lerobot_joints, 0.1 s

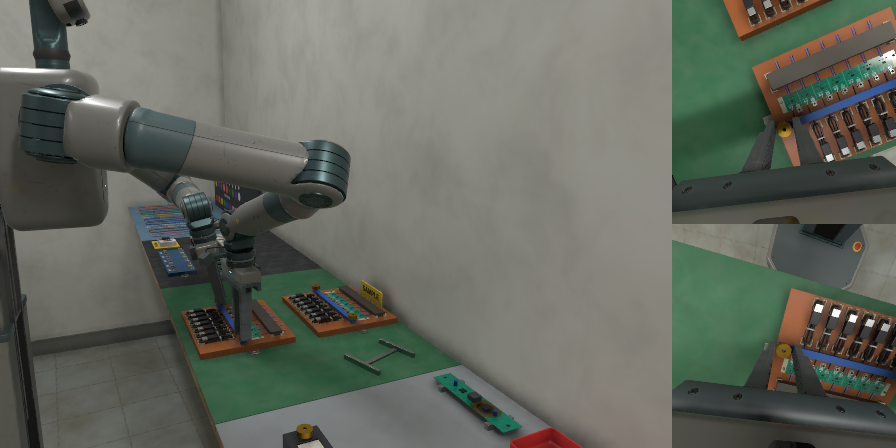R joints 81 21 -121 124 -118 67 -78, 399 -75 45, 0 0 -100, -15 99 0, 31. L joints 49 45 -89 136 -142 89 78, 394 167 48, 20 -5 -98, -21 -98 1, 31. Torso joints 814. Base. Camera 153 -1203 565, 38 90 -22, 92 -39 1
{"right_j1.pos": 81.5, "right_j2.pos": 21.4, "right_j3.pos": -121.5, "right_j4.pos": 123.5, "right_j5.pos": -118.0, "right_j6.pos": 67.1, "right_j7.pos": -78.2, "right_grip.pos": 24, "left_j1.pos": 49.0, "left_j2.pos": 44.5, "left_j3.pos": -89.0, "left_j4.pos": 136.1, "left_j5.pos": -142.0, "left_j6.pos": 88.9, "left_j7.pos": 78.4, "left_grip.pos": 24, "t1.pos": 813.6, "forward.pos": 0.0, "left.pos": 0.0, "turn_left.pos": 0.0}

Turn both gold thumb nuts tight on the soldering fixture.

{"right_j1.pos": 86.2, "right_j2.pos": 18.3, "right_j3.pos": -127.7, "right_j4.pos": 123.4, "right_j5.pos": -117.5, "right_j6.pos": 60.8, "right_j7.pos": -110.5, "right_grip.pos": 24, "left_j1.pos": 42.5, "left_j2.pos": 38.9, "left_j3.pos": -81.1, "left_j4.pos": 134.3, "left_j5.pos": -143.0, "left_j6.pos": 103.1, "left_j7.pos": 110.7, "left_grip.pos": 24, "t1.pos": 814.6, "forward.pos": 0.0, "left.pos": -0.1, "turn_left.pos": 0.0}
